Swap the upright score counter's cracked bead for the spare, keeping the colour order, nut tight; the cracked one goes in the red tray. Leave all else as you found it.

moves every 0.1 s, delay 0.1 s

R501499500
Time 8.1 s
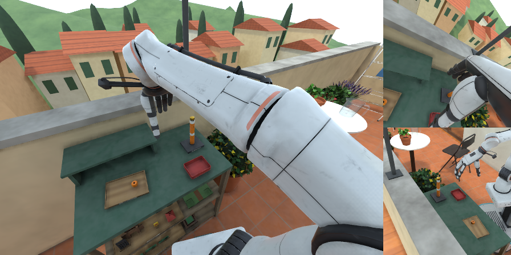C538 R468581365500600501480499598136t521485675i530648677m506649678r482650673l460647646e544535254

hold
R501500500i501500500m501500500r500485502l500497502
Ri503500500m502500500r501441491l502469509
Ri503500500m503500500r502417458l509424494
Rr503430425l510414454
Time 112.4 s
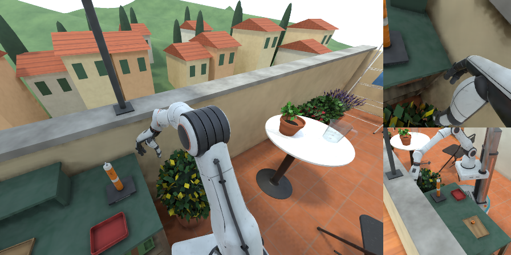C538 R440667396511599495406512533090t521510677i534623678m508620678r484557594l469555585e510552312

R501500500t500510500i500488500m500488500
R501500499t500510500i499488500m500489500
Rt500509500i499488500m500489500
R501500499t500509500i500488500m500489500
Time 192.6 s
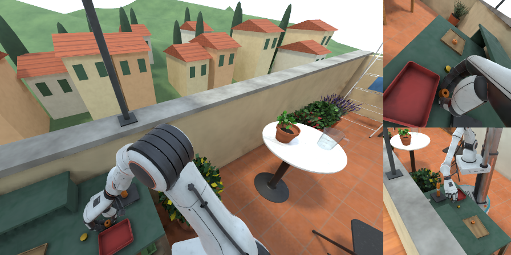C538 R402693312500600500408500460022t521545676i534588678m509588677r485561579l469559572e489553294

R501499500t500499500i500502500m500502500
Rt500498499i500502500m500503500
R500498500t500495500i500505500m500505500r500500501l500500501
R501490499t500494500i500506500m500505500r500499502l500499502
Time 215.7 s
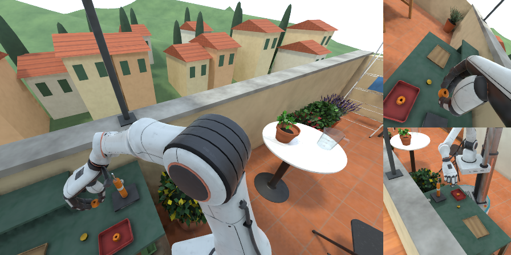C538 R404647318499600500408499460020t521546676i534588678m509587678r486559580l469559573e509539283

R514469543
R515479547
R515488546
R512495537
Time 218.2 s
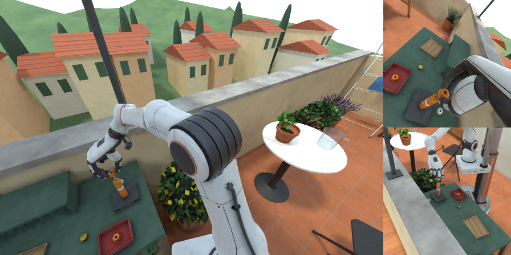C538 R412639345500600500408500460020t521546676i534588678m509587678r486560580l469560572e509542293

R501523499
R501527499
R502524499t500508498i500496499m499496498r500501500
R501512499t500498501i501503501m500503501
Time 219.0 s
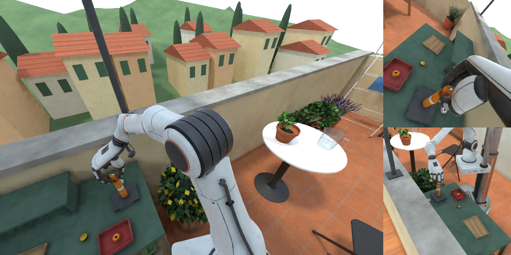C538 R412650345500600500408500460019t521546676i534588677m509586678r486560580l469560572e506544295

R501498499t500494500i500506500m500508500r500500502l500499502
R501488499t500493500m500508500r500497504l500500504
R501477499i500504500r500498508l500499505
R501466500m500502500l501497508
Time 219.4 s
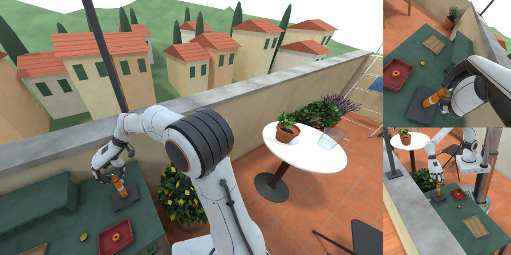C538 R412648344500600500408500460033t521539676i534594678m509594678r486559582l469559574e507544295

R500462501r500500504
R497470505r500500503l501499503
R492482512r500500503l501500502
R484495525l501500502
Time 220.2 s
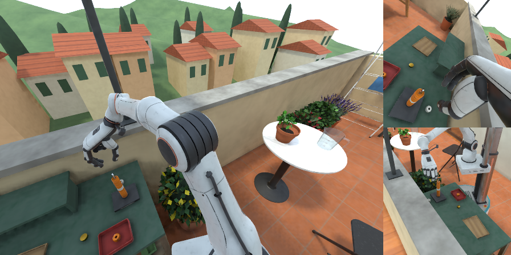C538 R402634358501600499408501460038t521537676i534596678m509596678r486557593l470556584e500551303

R491540514
R497548506
R500552501
R502555499
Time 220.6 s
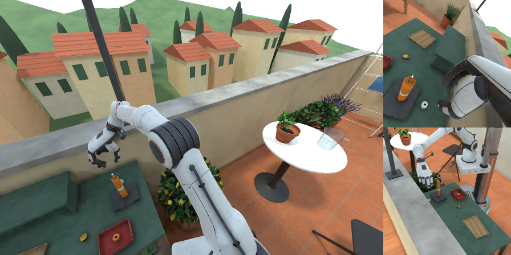C538 R397651366501600499408501460038t521537676i534596678m509596678r486557594l469555584e493560311

R502555499
R502552499
R502548499
R502536499
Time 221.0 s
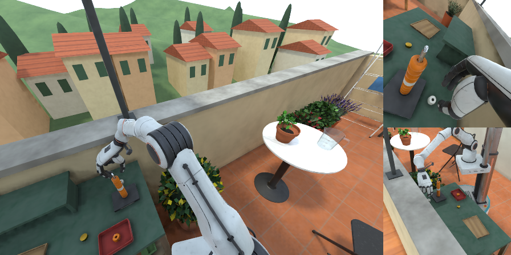C538 R397674366501600499408501460038t521537676i534596678m509596678r486557594l469555584e489567316

R502524499
R502511499
hold
hold
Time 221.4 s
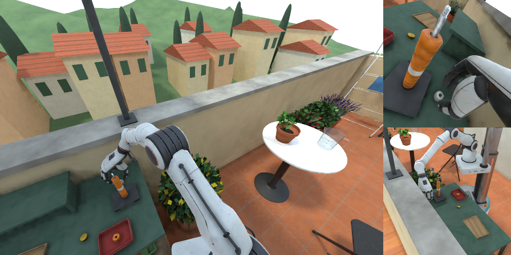C538 R397686366501600500408500460038t521537676i534596678m509596678r486557594l469555584e487572318

hold
R501507499
R501514498t500502500i500499500m500497499
R501517498t500508500i500493500m500491499
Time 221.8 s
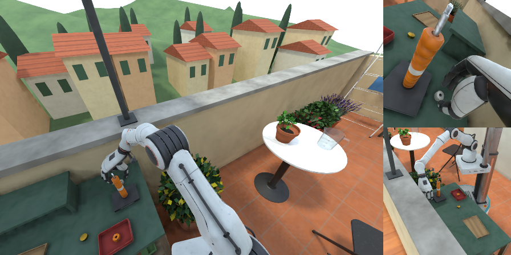C538 R397687366500600500408500460038t521537676i534596678m509596678r486557594l469555584e486572318

R501514499t500511500i500490500m500488500
R501507500t500510500i500489500
Rt500501500i500501500m499500500
Rt501506498i499500499m500500498r500500497l501501498
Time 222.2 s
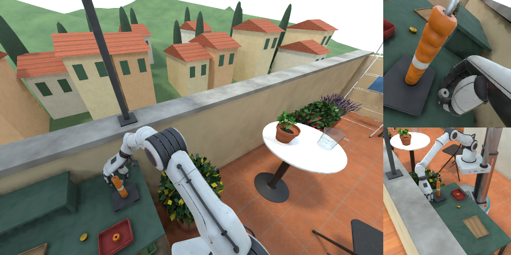C538 R397693366500600500408500460022t521544677i534588678m509586678r486557594l469555584e485575320

R501500499t501511496i499498498m500498497r500500496l501501496
Ri499495499m500496498r500500496
R501497499t501509497i499493498m500494498r500500496l501501496
R501488499t501509498r500501496l501501497
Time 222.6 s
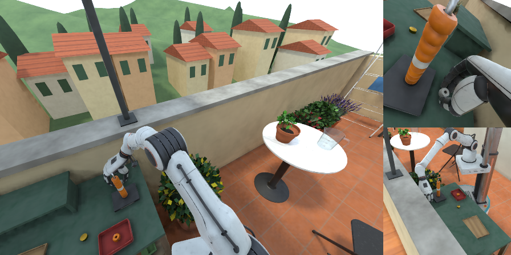C538 R397694366500600500408500460021t521547676i534590678m509588677r486557590l470556581e485575320

R501477499r500501496l501501497
R501463500i499495499r500501496l500501497
R501454500
R500448500r500501496l500501497
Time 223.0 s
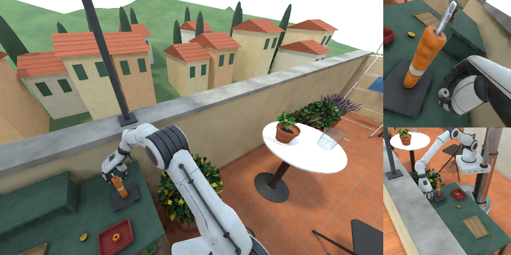C538 R397685365500600500408500460020t521546676i534589677m509587677r486558585l470558577e487570318

R500446499
R501446499r500501497l500501497
R502446498
R505448494r499502498
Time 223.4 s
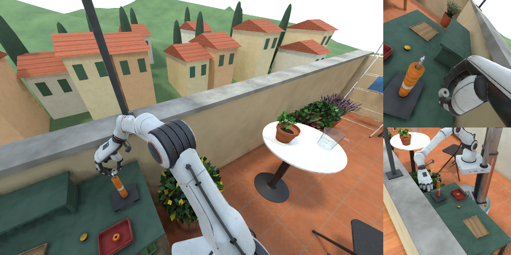C538 R397662365500600500408500460020t521546676i534589678m509587677r486559581l469559574e492562313

R509450488
R516456478
R521463470
R525475465
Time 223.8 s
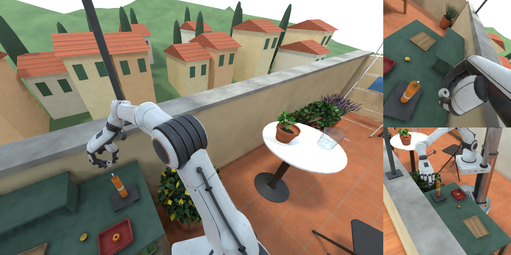C538 R401642360500600501408500460020t521546676i534589678m509587677r485560580l469559572e498553305

R526485464
R520493472
R514497481
R507499490
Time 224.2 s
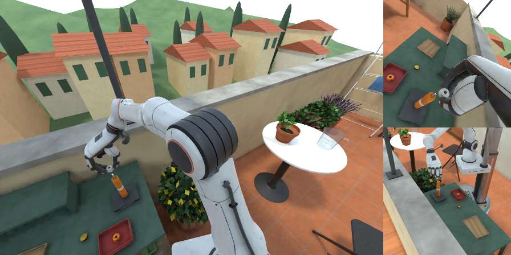C538 R410634347499600501408500460020t521546676i534589678m509587677r485560580l469559572e508543293

hold
hold
hold
R502501500
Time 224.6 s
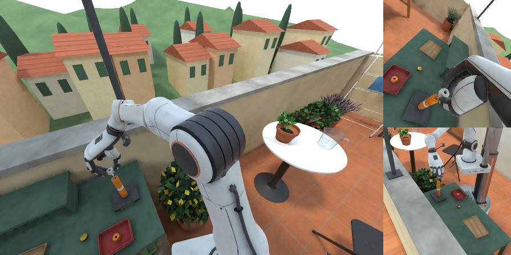C538 R412634344500600500408500460020t521546676i534589678m509587677r485560580l469559572e510542292

R503503500
R502505500
R501507499
R501509499
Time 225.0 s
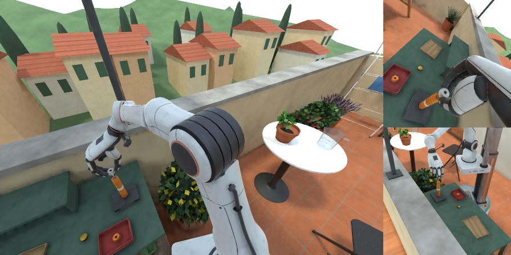C538 R412636345500600500408500460020t521546676i534589678m509587677r485560580l469559572e509542292

R501508499
R502504499
hold
hold
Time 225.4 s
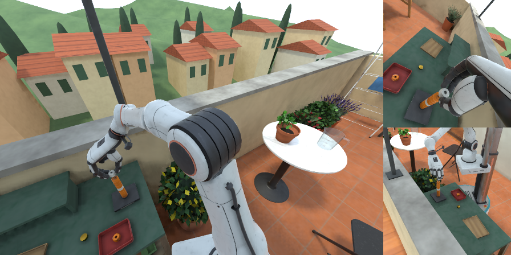C538 R412639345500600500408500460020t521546676i534589678m509587677r485560580l469559572e509542293

R501506500
R501512500
R501516499t500510497i499494498m500496499r500501499
R502514499t500507498i499496499m500497500
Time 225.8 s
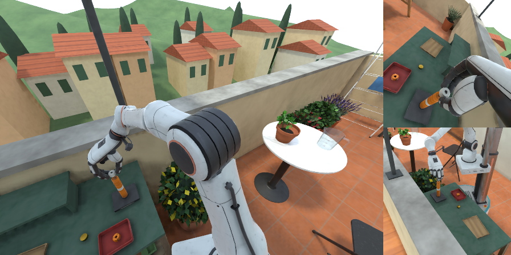C538 R412641345500600500408500460020t521546676i534589678m509587677r485560580l469559572e508543293

R502509499t500502500i500499500m500499500r500500499
R501502499t500495501i501505501m500503500r500499500
Rt500493501i501505501m500504500
Rt500492501i500506501m500506501r500499502l500499502
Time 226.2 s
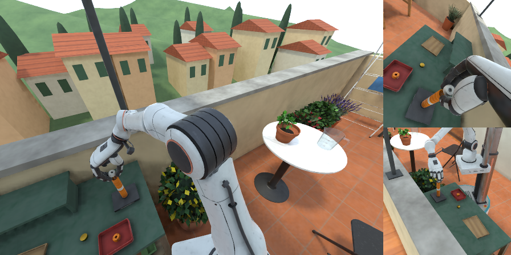C538 R412646345500600500408500460016t521549675i533587677m509585677r486560579l469559572e507543294

Rt500493501i500506501m500506501r500499502
R501497500t500493501i500505500m500507501r500497504l501498505
R501488500t500495500r500499507l501499505
R501476499m500503500r500499506l501499503
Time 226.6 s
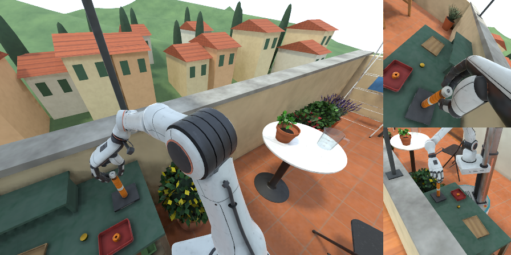C538 R412645345500600500408500460032t521540677i534595678m509593677r486558582l469558575e507543294

R501465499i500501500l501497505
R500461498m500501500r500500503l501498504
R497469494500499500500r500500503l501498504
R492483487500498500500r500500503l501500503
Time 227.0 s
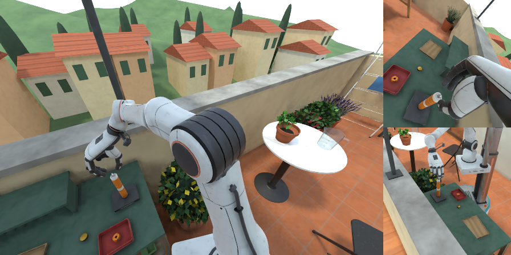C538 R412632344500600500408500460037t521537676i534596678m509596678r486557589l469555581e510541291

R484494475500496500500r500500503
R478501464500495500500r500500503l500501502
R474510459500494500500
R474518459500494500500
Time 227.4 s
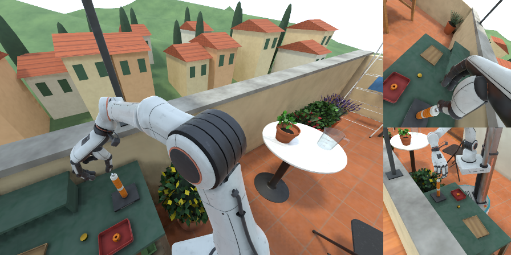C538 R405628335500600500411500455038t521537676i534596678m509596678r486557593l470555584e509541288

R477528463499494500500
R480537466499494501500
R482542470500495501500
R482543471500495501500
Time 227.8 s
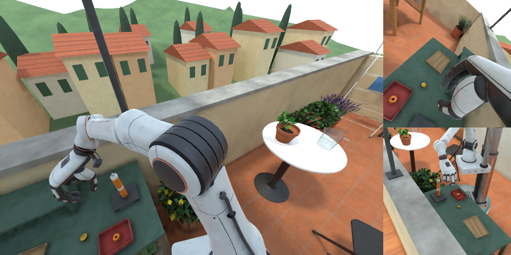C538 R395640319501600500415501447038t521537676i534596678m509596678r486557594l470555585e502543287

R482543472500495502500
R483544472500495502500
R485544474500495501500
R486547477500495501500
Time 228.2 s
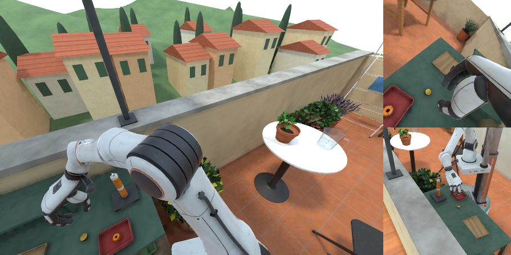C538 R386659306501600501419501441038t521537676i534596678m509596678r486557594l470555585e492549288

R490549483
R495547490500498501500
R499537495
R501524499
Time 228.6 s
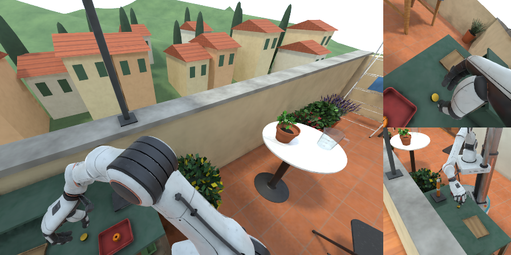C538 R381679299502600501423502436038t521537676i534596678m509596678r486557594l470555585e481557289

R501511501
hold
hold
hold
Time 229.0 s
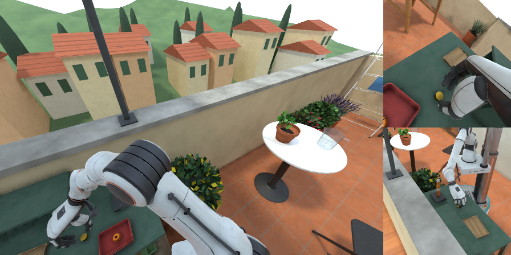C538 R381686298501600501423501436038t521537676i534596678m509596678r486557594l470555585e478560290

R501506500
R501512499
R501514499
R501511500t500502500i500498500m500498500
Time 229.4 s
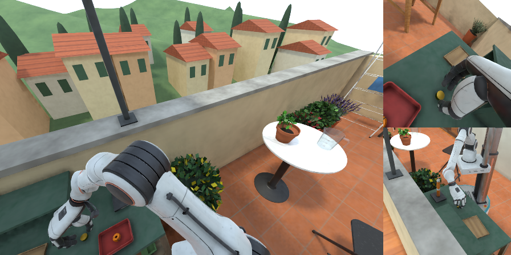C538 R381689298501600501423501436038t521537676i534596678m509596678r486557594l470555585e477561291

R501510500t500507500i500492500m500492500
R501508500t500511500i500488500m500489500
Rt500510500i500490500m500490500
R501500500t500502499i500499499m500499499r500500499l501500499
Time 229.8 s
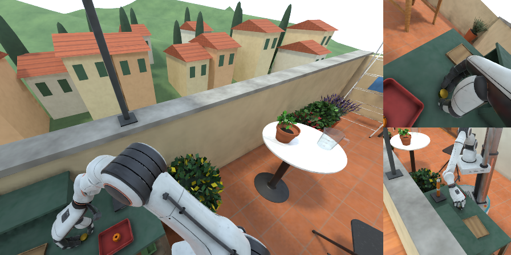C538 R381694298501600501423501436024t521543676i534589678m509589678r486557594l470555585e475563292

Rt501505498i499499499m500500499r500501496l501501497
Rt501510497i499496498m499498498r500500496l501501496
Rr500500496l501501496
Rt501510497i499494498m500495498r500500496l501501496
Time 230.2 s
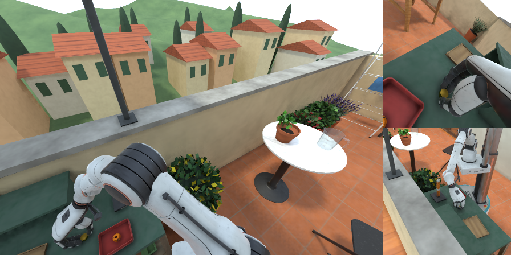C538 R381694298501600501423501436020t521546676i534588678m509587677r486558591l470556582e475563292

Rt501509498i499493499r500500496
Ri499493498r500501496l500501497
R501496499r500501496l500500497
R501492499
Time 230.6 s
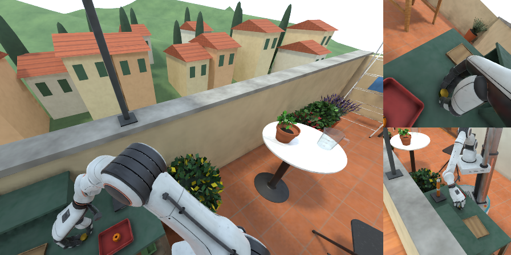C538 R381694299501600501423501436019t521546676i534587678m509586677r486558586l470557578e475563292

R501488500t502510497m500497499r499501496l500501497
R501488500
R501492500
Rr500502498l500501498
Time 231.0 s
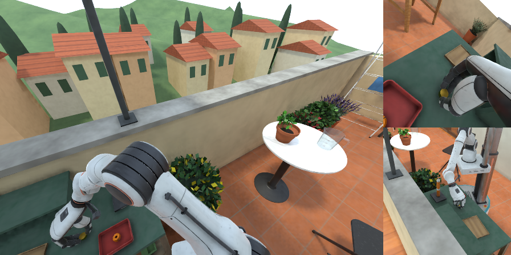C538 R381690299501600501423501436019t521546676i534587678m509586677r486559581l469558574e477561291

hold
hold
R501487499
R501474500
R500458501
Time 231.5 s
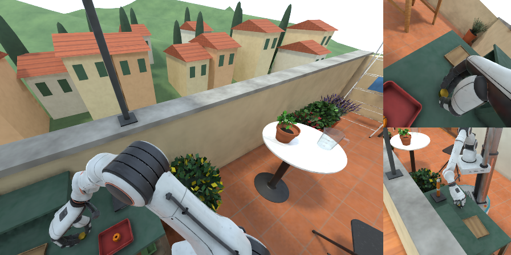C538 R381688298501600501423501436019t521546676i534587678m509586677r486560580l469559572e478560291

R501451502
R504445505500499500500
R507444508500498500500
R510446514499496499500
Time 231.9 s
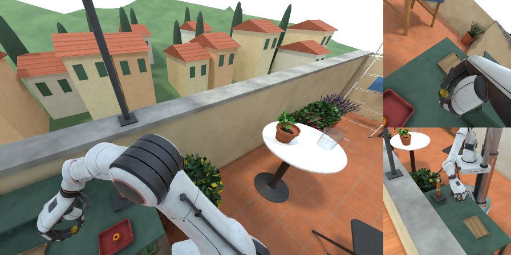C538 R382668300500600501423501436019t521546676i534587678m509586677r486560579l469559572e486553288

R513450519499495499500
R518455527500493499500
R522461532500492499500
R525468538499491499500
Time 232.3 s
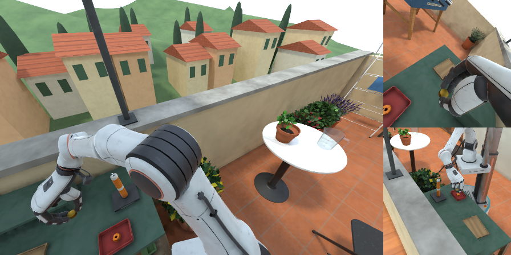C538 R387647308499600501428500430019t521546676i534587678m509586677r486560579l469559572e493548288

R528475542499489499500
R531483545499488499500
R531489545499489498500
R530495544500489498500
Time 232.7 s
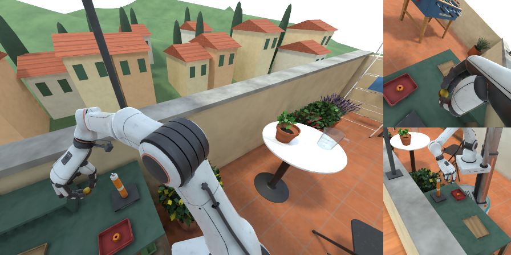C538 R399636325498600500440499420019t521546676i534587678m509586677r486560579l469559572e496549295

R528499542500490498500
R522500532500492498500
R515500521500494499500
R508500509
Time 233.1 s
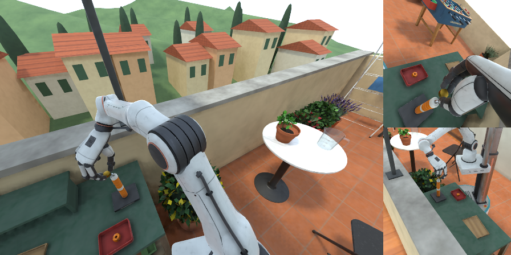C538 R410634342499600500452499412019t521546676i534587678m509586677r486560579l469559572e496553303

hold
hold
R501499499500500499500
hold
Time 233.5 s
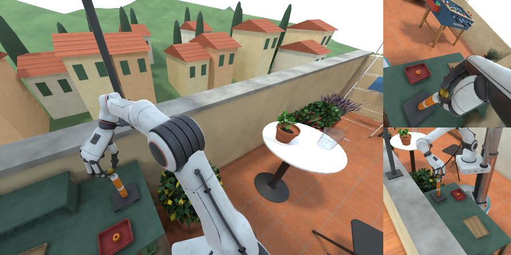C538 R412635345499600500454500411019t521546676i534587678m509586677r486560579l469559572e495554305

hold
R501501499
R501503499
R501504500
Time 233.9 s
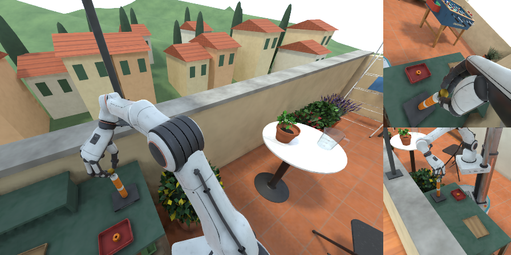C538 R412635345500600500454500411019t521546676i534587678m509586677r486560579l469559572e495555305

R501503500
R501503499
R501503499
R501503499
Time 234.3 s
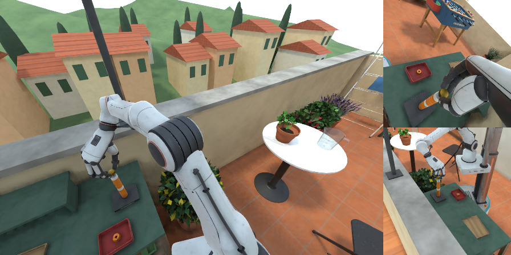C538 R412637345500600500454500411019t521546676i534587678m509586677r486560579l469559572e495555306

R501503499
R502502499
hold
hold
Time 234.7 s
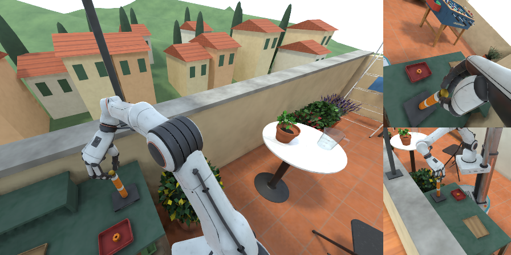C538 R412639345500600500454500411019t521547676i534587678m509586677r486560579l469559572e494555306

R502499499500510500500
R503499499500521500500
R503499499501533500500
R504499499501543500500
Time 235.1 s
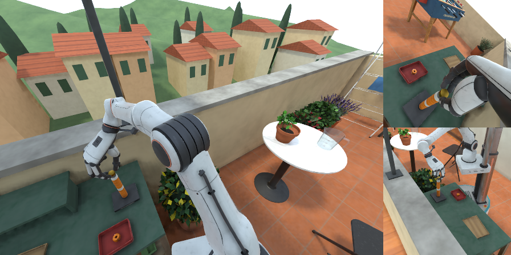C538 R412639345501600500436500423019t520547676i534587678m509587677r486560579l469559572e498552303

R504499498501545501500
R504499498501544501500
R504499497501540501500
R504499497502533501500t504509498i498493498r499501500
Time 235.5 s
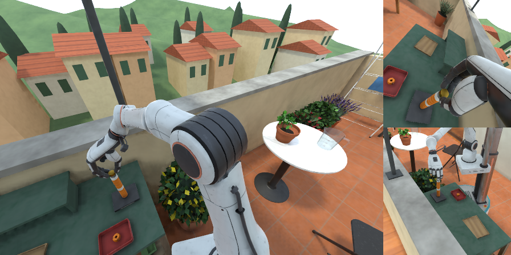C538 R412639345501600499402501478019t520547676i534587678m509587677r486560579l469559572e510541291

R503499497502528501500
R503500497502526500500
R503500497501525500500
R503500497501522500500
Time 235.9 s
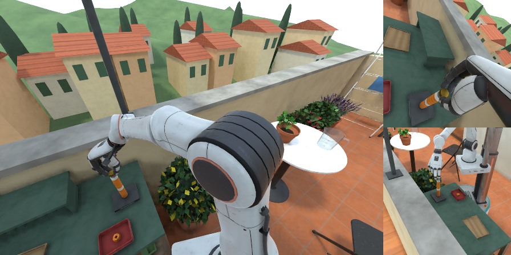C538 R412638344500600499402500521019t521548676i534588678m509587677r485561580l469559572e518537281

R503500497501520500500
R502500497501519499500
R502500497501518499500
R502501497501518499500
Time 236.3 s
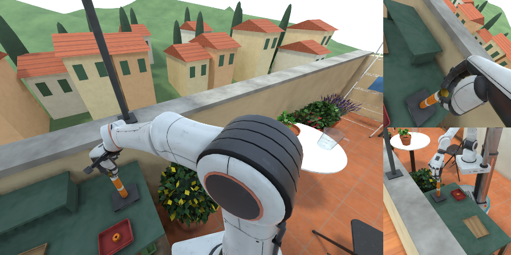C538 R412638344500600500413500549019t521548676i534588678m509587677r485561580l469559572e521535276

R502500497501518499500
R502500498501519499500
R501501498500520499500
R501501498500520499500
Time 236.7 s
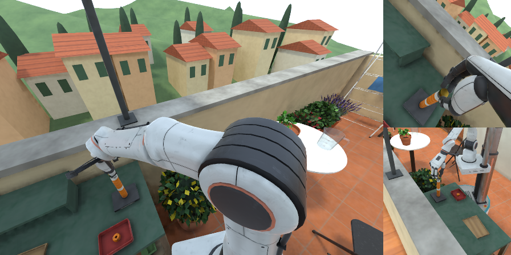C538 R412638344500600500430500571019t522548676i534589678m509587677r485561580l469559572e521535274

R501501497501520499500
R501501497501521499500
R501501497500529499500
R501501497500538499500
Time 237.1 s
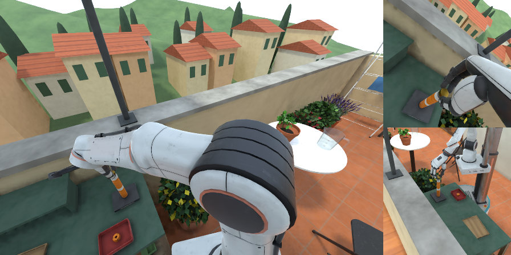C538 R412638344500600500456500590019t522548676i534589678m509587677r485561580l469559572e518536274

R500501498501544499500
R499501498501546498500
R499500498500548498500
R499500498500549498500
